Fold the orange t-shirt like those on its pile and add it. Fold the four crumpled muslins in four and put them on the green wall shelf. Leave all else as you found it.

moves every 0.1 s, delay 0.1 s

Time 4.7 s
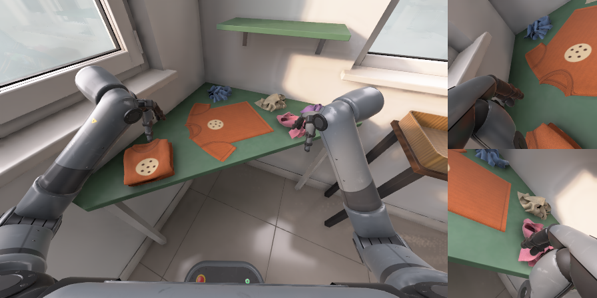C548 R575598353500600501501499600096t517487622i529606624m506607625r482607621e597610264 L439589353500600500499500400096t517513622i529394623m506393625r482393621e395592269 E501548

hold
E492490
E473465
E449434
E432411
E429407
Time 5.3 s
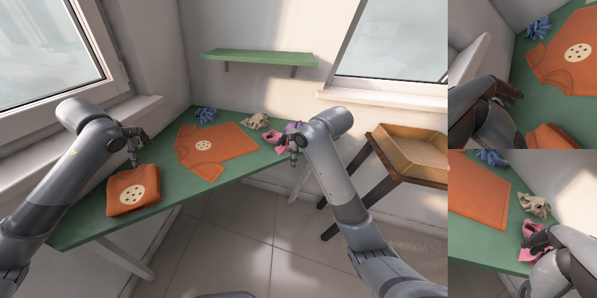C535 R552603362500600501483499599096t517487622i529606624m506607625r482607621e589615279 L418594339500600500517500401096t517513622i529394623m506393625r482393621e390597248 E491535

E444426
hold
hold
hold
hold
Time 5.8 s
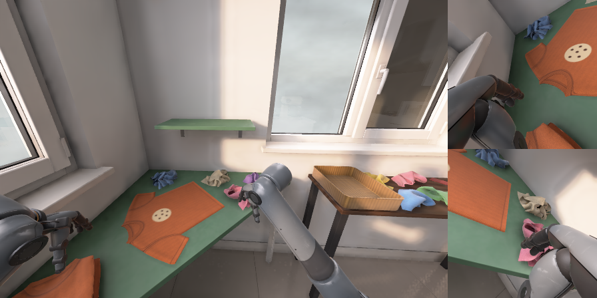C520 R525609369500600501464499593096t517487622i529606624m506607625r482607621e578621294 L398600319500600500536500407096t517513622i529394623m506393625r482393621e388603225 E480520

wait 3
E494501
E472504
E439508
E406512
E382515
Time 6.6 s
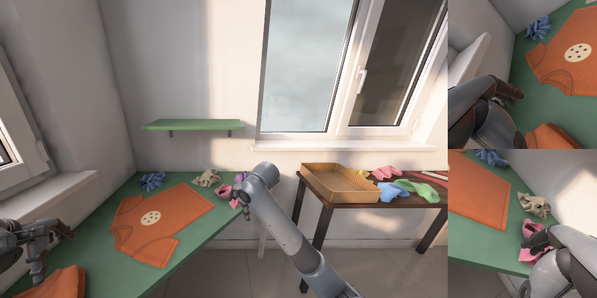C521 R503608371499600501451499587096t517487622i529606624m506607625r482607621e567620304 L385600302500600500549500413096t517513622i529394623m506393625r482393621e389603207 E471521

E374516
E384514
E410511
E446507
hold
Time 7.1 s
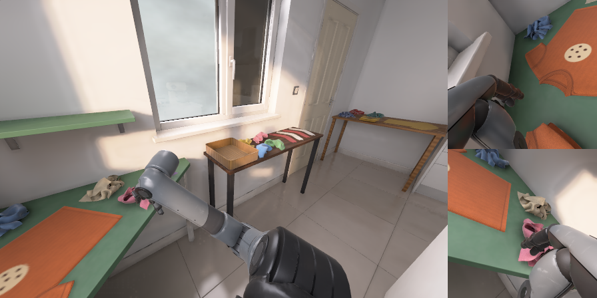C526 R423607346499600500410499544096t517487622i529606624m506607625r482607621e512618326 L363598223500600500589500455096t517513622i529394623m506393625r482393621e419601147 E437525

hold
hold
hold
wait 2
E497498
E479491
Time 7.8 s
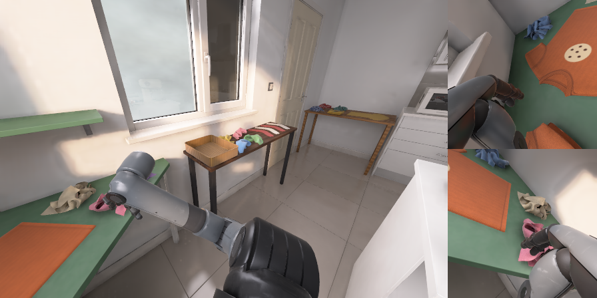C526 R416606341499600500408499539096t517487622i529606624m506607625r482607621e506618327 L363598215500600500592500461096t517513622i529394623m506393625r482393621e424601142 E434526

E452479
E429470
E426468
E445476
hold
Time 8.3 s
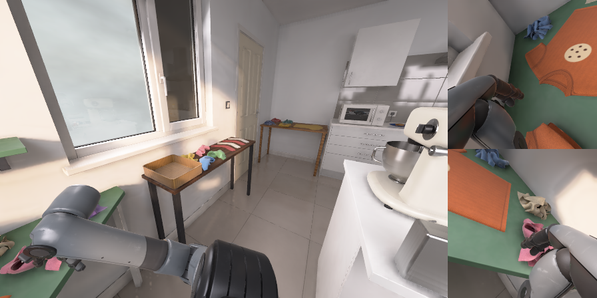C518 R385610309499600500400499510096t517487622i529606624m506607625r482607621e476621323 L373601174500600500600500490096t517513622i529394623m506393625r482393621e453604122 E417518

hold
hold
hold
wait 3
E507501
E521501
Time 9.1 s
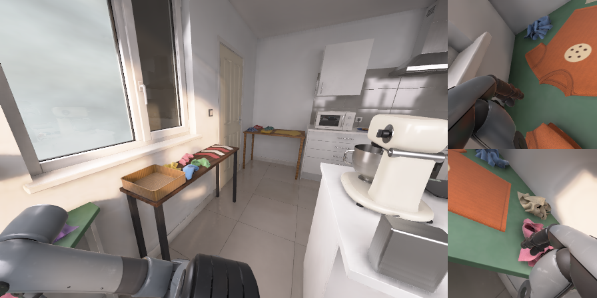C517 R382610305499600500400499506096t517487622i529606624m506607625r482607621e472622322 L375602169500600500600500494096t517513622i529394623m506393625r482393621e457605120 E414517

E541501
E564502
E587503
E608504
E628504
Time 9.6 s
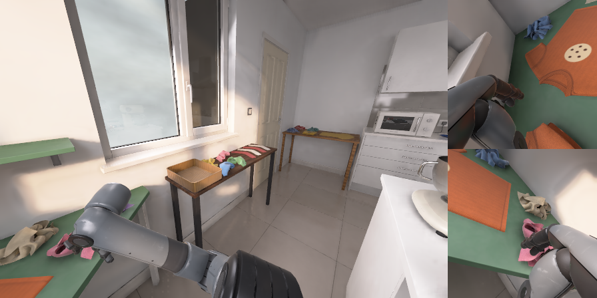C518 R417610342499600500409499540096t517487622i529606624m506607625r482607621e507622327 L363601217500600500591500459096t517513622i529394623m506393625r482393621e423604143 E435518

E644505
E659505
E670506
E679506
E684506
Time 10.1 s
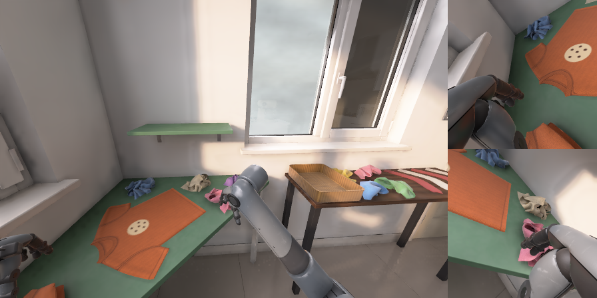C520 R535609367500600501471499596096t517487622i529606624m506607625r482607621e582621289 L404601326500600500529500404096t517513622i529394623m506393625r482393621e388604233 E484520

E685506
E683506
E678506
E670506
E658505
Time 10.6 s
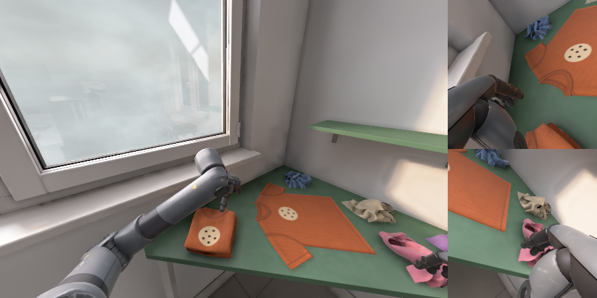C522 R638608278500600501563499577096t517487622i529606624m506607625r482607621e599620195 L532600364500600500437500423096t517513622i529394623m506393625r482393621e445603326 E540521

E643505
E625504
E605503
E584503
E560502
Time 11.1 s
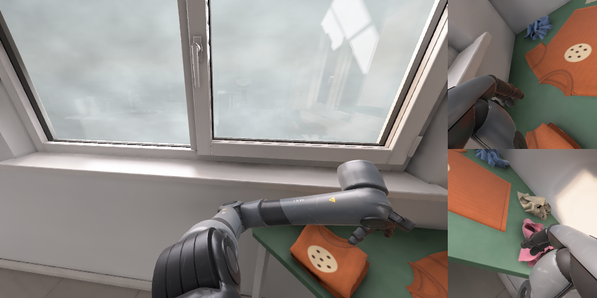C523 R641608183501600500598499521096t517487622i529606624m506607625r482607621e559620143 L611599316500600500402500479096t517513622i529394623m506393625r482393621e519602341 E579523

E536501
hold
hold
hold
hold
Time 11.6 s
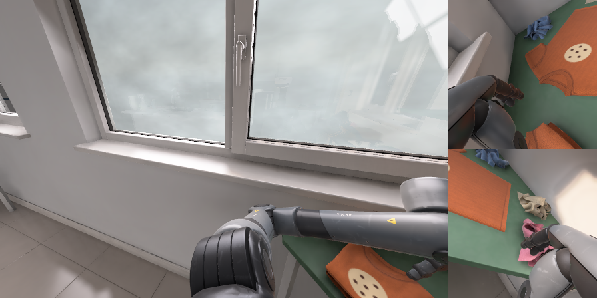C523 R635608166501600500600499509096t517487622i529606624m506607625r482607621e548620136 L622599302500600500400500491096t517513622i529394623m506393625r482393621e534602338 E586523

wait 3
E490503
E468510
E438519
E406528
E379536
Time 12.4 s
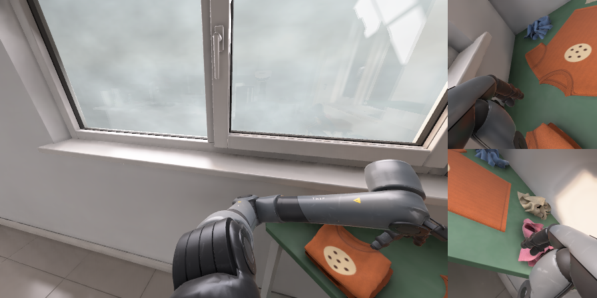C527 R644606196501600500595499530096t517487622i529606624m506607625r482607621e567618148 L603598326500600500405500470096t517513622i529394623m506393625r482393621e509601342 E573527

E358543
E345547
E341548
E346546
E360542
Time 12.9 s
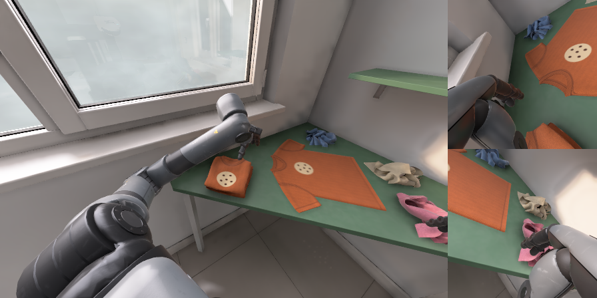C541 R623600308500600501545499589096t517487622i529606624m506607625r482607621e603612218 L501592368500600500455500411096t517513622i529394623m506393625r482393621e424595312 E527541

E382536
E411527
E445517
hold
hold
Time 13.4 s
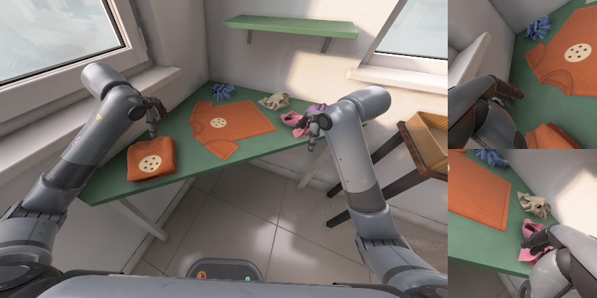C549 R575597354500600501500499600096t517487622i529606624m506607625r482607621e597609265 L439589353500600500499500400096t517513622i529394623m506393625r482393621e395592269 E501549

hold
hold
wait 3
R500497500 L500497500
R500492500e500492500 L500492500e500492500
R500485500e500484499 L500485500e500484499
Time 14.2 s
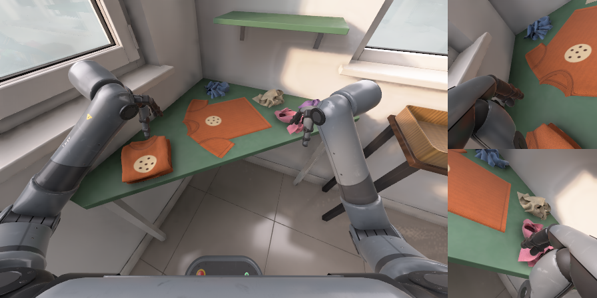C549 R573597355500600501499499600096t517487622i529606624m506607625r482607621e596609266 L437588353500600500501500400096t517513622i529394623m506393625r482393621e394592268 E500549

R500480499e500479499 L500479499e500479499
R500476499e500478502 L500475499e500478501
R500474500e500477503 L500474500e500477503
R500476500e500478502 L500477501e500478501
R500479500e500479500 L500479500e500479500
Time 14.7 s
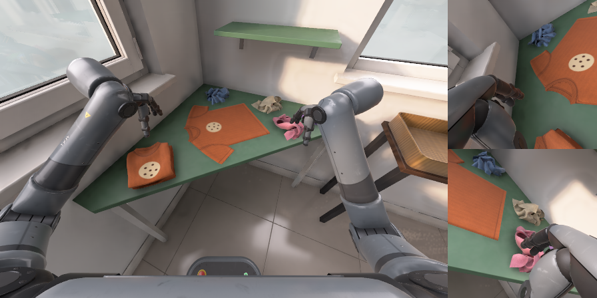C549 R573596354500600501499499600096t517487622i529606624m506607625r482607621e596608267 L437587353500600500501500400096t517513622i529394623m506393625r482393621e394591269 E500549

R500479500e500479500 L500479499e500479500
R500479500e500479500 L500479499e500480500
R500480500e500480499 L500480500e500480500
R500479500e500479500 L500479500e500479500
R500478500e500479500 L500478500e500479500
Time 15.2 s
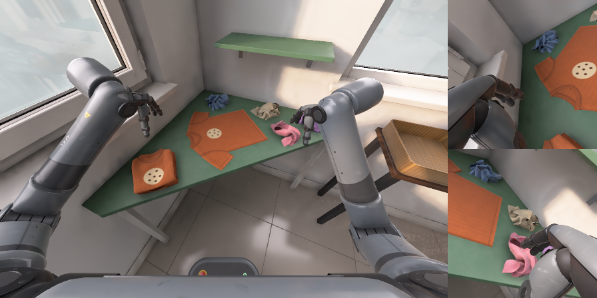C549 R573596355500600501499499600096t517487622i529606624m506607625r482607621e596608267 L437587353500600500501500400096t517513622i529394623m506393625r482393621e394591269 E500549

R500479500e500479500 L500479500e500479500
R500480500e500480499 L500480500e500480499
R500481500e500480499 L500481500e500480499
R500483500e500481497 L500483500e500481498
R500489499e500485496 L500489500e499485497
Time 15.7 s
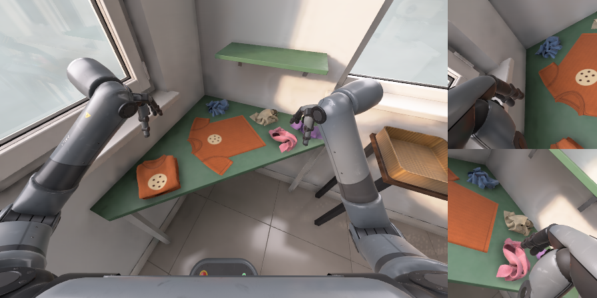C549 R573596355500600501499499600096t517487622i529606624m506607625r482607621e596609267 L437588353500600500501500400096t517513622i529394623m506393625r482393621e394592268 E500549

R500495499 L500495500
R500499500
hold
hold
hold
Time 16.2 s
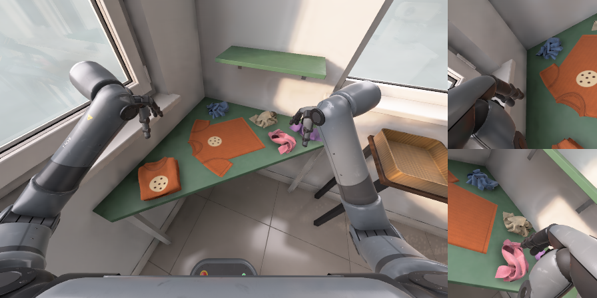C549 R573597354500600501499499600096t517487622i529606623m506607625r482607621e596609266 L437589353500600500501500400096t517513622i529394623m506393625r482393621e394592268 E500549

E498499
E486497
E462493
E432489
E401484
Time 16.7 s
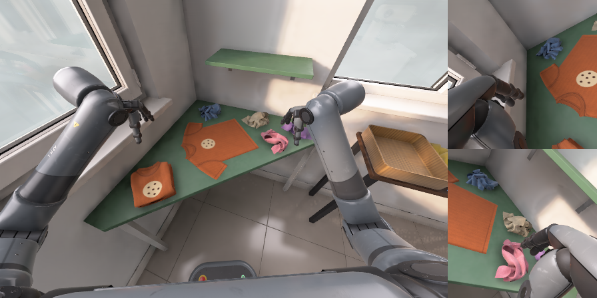C548 R556598362500600501486499599096t517487622i529606623m506607625r482607621e591609278 L421589343500600500514500401096t517513622i529394623m506393625r482393621e390592253 E492547

E375479
E354476
E344474
E342474
E349475
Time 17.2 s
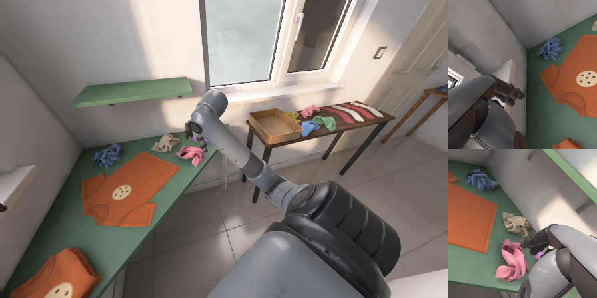C540 R449600361499600500421499562096t517487622i529606623m506607625r482607621e532612324 L365592253500600500578500438096t517513622i529394623m506393625r482393621e405595167 E449540

E364477
E388481
E418486
E452492
hold
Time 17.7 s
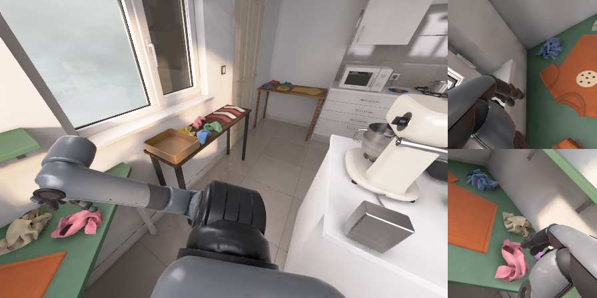C535 R384603308499600500400499509096t517487622i529606623m506607625r482607621e475615323 L373594173500600500600500491096t517513622i529394623m506393625r482393621e454597122 E416535

hold
hold
hold
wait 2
R503502497t500502501i500498501m500497500r500497500 L503503503t500498501i500502501m500503500r500503500
R505504492t500508502i499492501m500492500r501492500 L506507508t500492502i499508501m500508500r501508500
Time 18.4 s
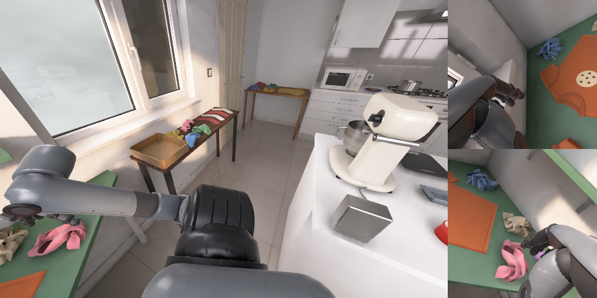C535 R382603305499600500400499506096t517487622i529606624m506607625r482607621e472615322 L375594169500600500600500494096t517513622i529394623m506393625r482393621e457598121 E414534

R508507487t500511501i499489501m500488500r501488500 L510511513t500489501i499511501m500512500r501512500
R511510483t500511501i499488500m500488500r501489500 L513515516t500489501i499512500m500512500r501512500
R513513480t500512500i499489500m500488500r501488500 L515519520t500488500i499511500m500512500r501512500
R514514476t500512500i499488500m500488500r501488500 L517521523t500488500i499512500m500512500r501512500
R515514475t500512500i499488500m500488500r501488500 L518522524t500488500i499512500m500512500r501512500
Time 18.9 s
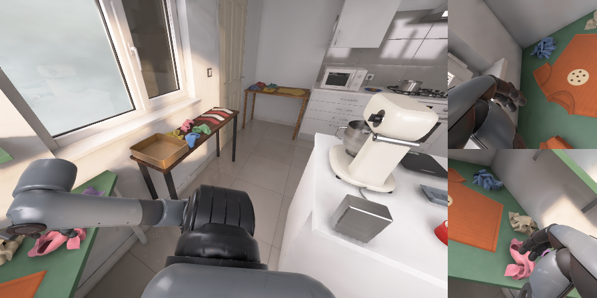C535 R388608296499600500400499506070t517503624i527589625m506590625r484590621e478619320 L381602178500600500600500494070t517497624i527411625m506410625r484410621e460602122 E414534

R515514476t500501500i500499500m500499500r501494500 L518522524t500499500i500501500m500501500r501506500
R515514476t500508500i500496500m500498500r500495500 L518522524t500492500i500504500m500502500r500505500
R515514476t500501500m500497500r500498500 L518521524t500499500m500502500r500502500
R514513478499500499500t500503500i500495500m500495500r500498500 L517520522t500497500i500505500m500505500r500502500
R512511481t500502500i500498500m500499500r500499500 L514517519t500498500i500502500m500501500r500501500
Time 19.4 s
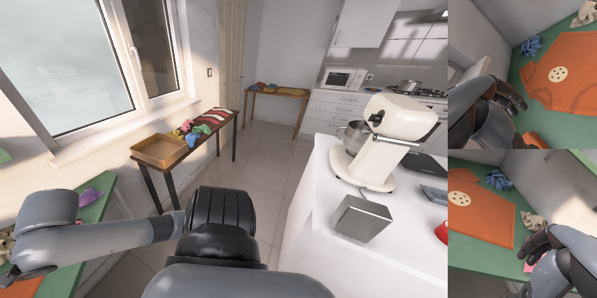C535 R396616283499600500400499506052t517513624i527580625m506582625r484580621e484623316 L391614191500600500600500494052t517487624i527420625m506418625r484420621e463608125 E414534

R509508485t501513498i499493499m500497499 L510513514t500487498i499507499m500503499
R506506490t500501500i500499500m500498500 L507509509t500499500i500501500m500502500
R503503495t500504500i500498500m500497500 L504505505t500496500i500502500m500503500
Rt499495500i500503500m500500501 Lt500505500i500497500m500501500
R500500500i500502500 Li500498500
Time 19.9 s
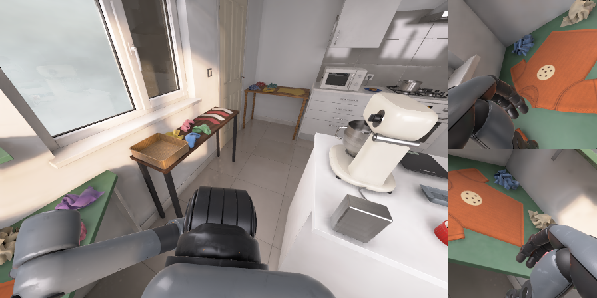C535 R400619278500600500400500506043t517518624i526576625m506578624r485579621e487624315 L395619196500600500600500494043t517482624i526424625m506422624r485421621e464610127 E414534

Rt500497500 Lt500503500
E502500
E514502
E538506
E568512
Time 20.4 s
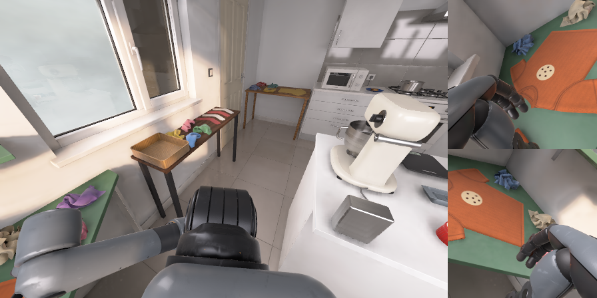C535 R401619281500600500400500509047t517515623i526578625m506579625r485579621e489624316 L394619200500600500600500491046t517485623i526422625m506422624r485421621e461609128 E416535

E599517
E626521
E646524
E656526
E659527
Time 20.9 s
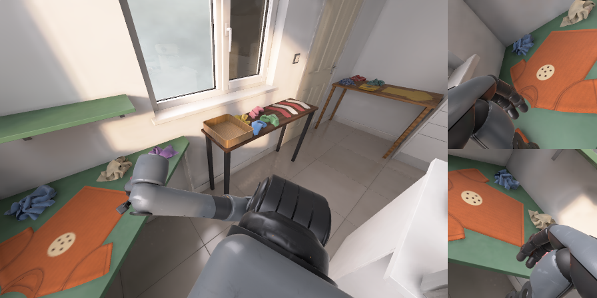C540 R450617330500600500423500564047t517515623i526578625m506579625r485579621e542622309 L398617267500600500577500436046t517485623i526422625m506422624r485421621e413607170 E450540

E652525
E636522
E612519
E581514
E548508
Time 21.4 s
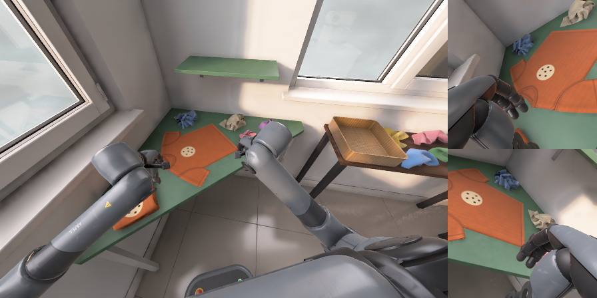C548 R534614340500600500487500599047t517515623i526578625m506579625r485579621e587619261 L453614330500600500513500401046t517485623i526422625m506422624r485421621e398604248 E493548

hold
hold
hold
hold
hold
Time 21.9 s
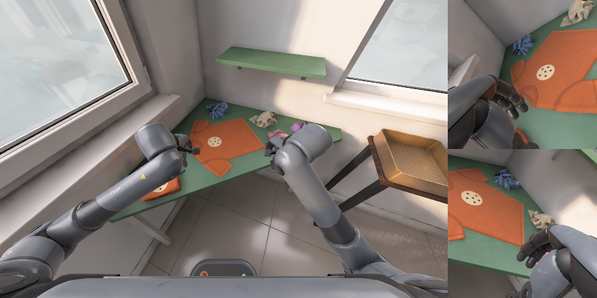C549 R547614335500600500499500600047t517515623i526578625m506579625r485579621e591618251 L466614335500600500501500400046t517485623i526422625m506422624r485421621e401604261 E500549

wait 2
B501500495
B503500486
B506500475
B509500465
L502500501 B511500456
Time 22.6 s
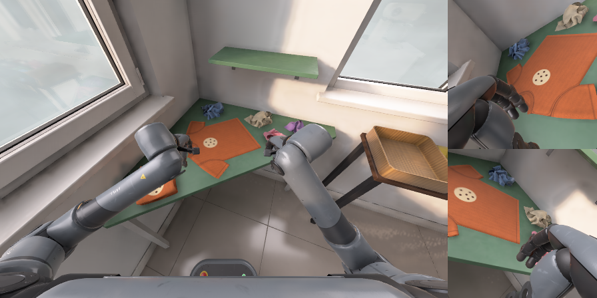C549 R547613335500600500499500600047t517515623i526578625m506579625r485579621e591618251 L466614335500600500501500400046t517485623i526422625m506422624r485421621e401604261 E500549

B512499448
R501500499 B514499441
R502500499 B516499436
L501500500 B518499430
B519499424
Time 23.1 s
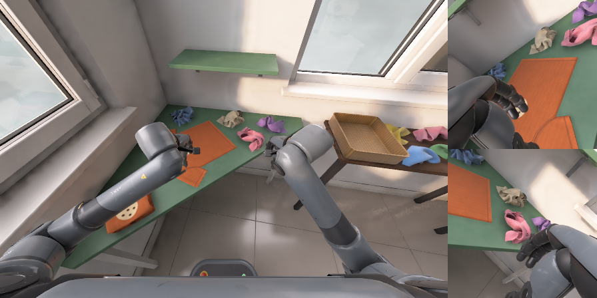C549 R548614335500600500499500600047t517515623i526578625m506579625r485579621e591618251 L466613335500600500501500400046t517485623i526422625m506422624r485421621e401604261 E500549

B519499421
B520498418
B520498418
B520498419
B520498422
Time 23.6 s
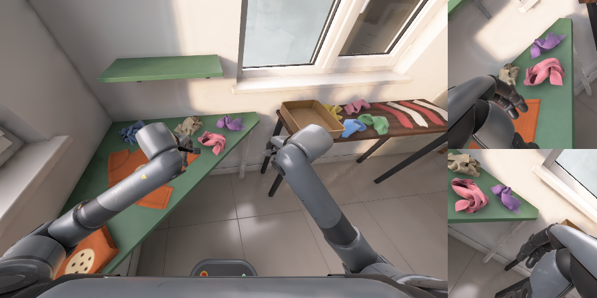C549 R548614335500600500499500600047t517515623i526578625m506579625r485579621e591618251 L466614335500600500501500400046t517485623i526422625m506422624r485421621e401604261 E500549

B519498424
B518498428
B516499434
B515499441
B514499446
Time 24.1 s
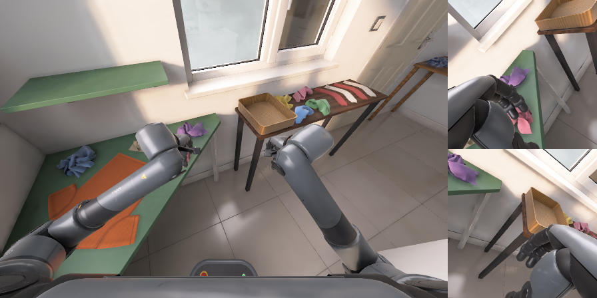C549 R548614335499600500499500600047t517515623i526578625m506579625r485579621e591618251 L466614335500600500501500400046t517485623i526422625m506422624r485421621e401604261 E500549

B511499454
B509499463
R499499499 L499499499 B507499473
B505499482
R498500500 L498500499
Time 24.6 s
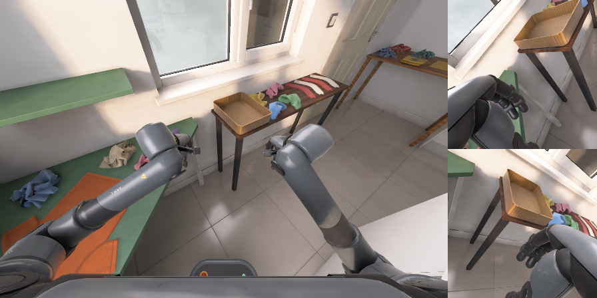C549 R547614335499600500499500600047t517515623i526578625m506579625r485579621e590618251 L466613335500600500501500400046t517485623i526422625m506422624r485421621e401604261 E500549

B506499498
B519500500
B534500501
B546500503
R500503506 B554500503
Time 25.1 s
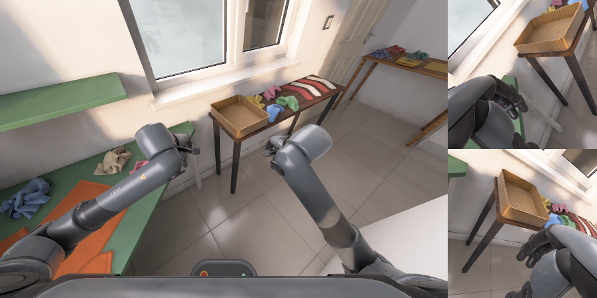C549 R547613336500600501499499600047t517515623i526578625m506579625r485579621e590618252 L466613335500600500501500400046t517485623i526422625m506422624r485421621e401604262 E500549

B557500503
B554500502
B545500501
B534500501
B519500502
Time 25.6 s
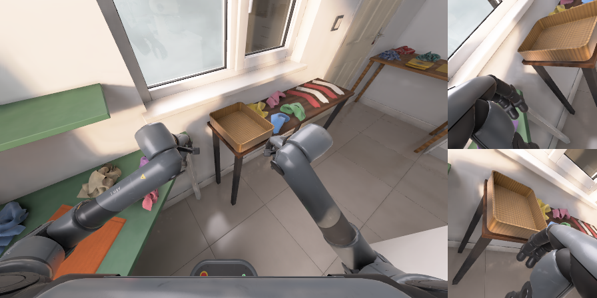C549 R547614335500600500499500600047t517515623i526578625m506579625r485579621e591618250 L466614334500600499501499400046t517485623i526422625m506422624r485421621e401604260 E500549

B506500504
B500500509
B499500517
B499500528
L499502502 B500500539
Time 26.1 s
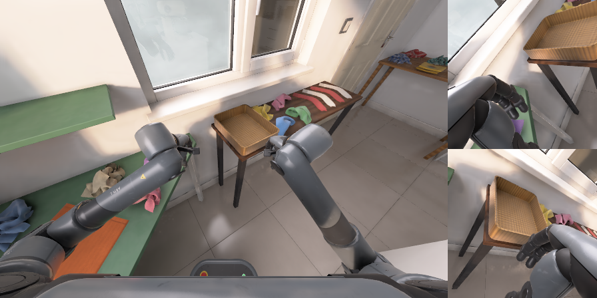C549 R547614336499600500499500600047t517515623i526578625m506579625r485579621e590618251 L466613335500600500501500400046t517485623i526422625m506422624r485421621e401604261 E500549

R499500501 B500500548
R498499499 B500500557
R498499499 L499499499 B500500564
L499499499 B500500570
L499500500 B500500574
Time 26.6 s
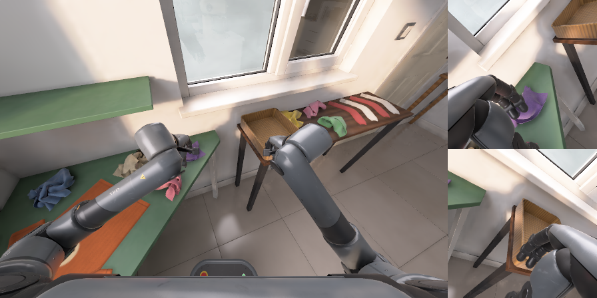C549 R547613336500600500499500600047t517515623i526578625m506579625r485579621e590618251 L465614335500600500501500400046t517485623i526422625m506422624r485421621e400604261 E500549

B500500578
B501500580
B501500581
B500500581
R500500500 B500500580
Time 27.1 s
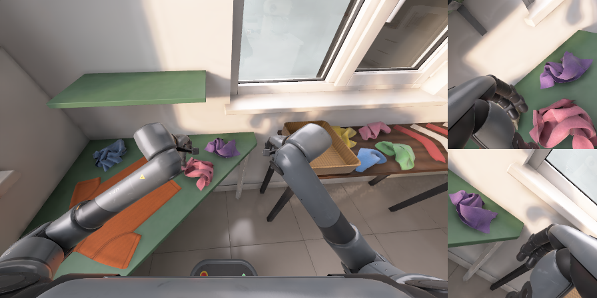C549 R547614335500600500499500600047t517515623i526578625m506579625r485579621e590618251 L465614335500600500501500400046t517485623i526422625m506422624r485421621e400604260 E500549

B500500575
B500500570
B500500565
B501500558
B501500549
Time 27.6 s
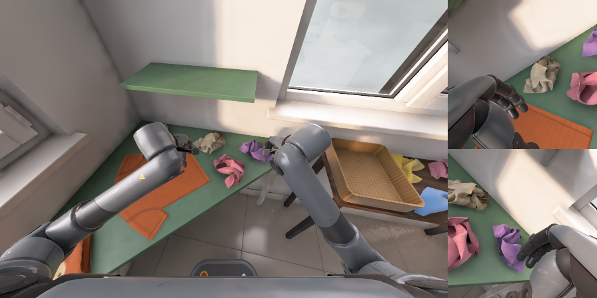C549 R547614336500600500499500600047t517515623i526578625m506579625r485579621e590618252 L465614335500600500501500400046t517485623i526422625m506422624r485421621e401604260 E500549

R501500500 L501500500 B500500540
B500500530
B500500520
R501500499 L501500500 B500500510
R502500500 L502500501 B499500507
